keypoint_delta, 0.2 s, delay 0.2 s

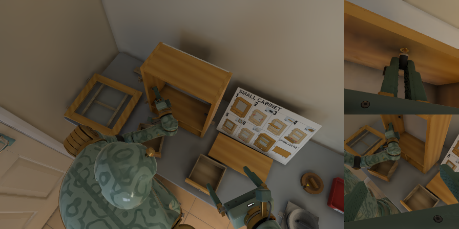R 160 631 82, -30 58 76, 92 -5 39, 110. L -89 930 568, -35 -14 93, -12 -97 -19, 10. Base. Camera 1181, -1 91 42, 100 1 0

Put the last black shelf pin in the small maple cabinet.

R497499502500500499499500499 L492502493525509510522490506 B500500500
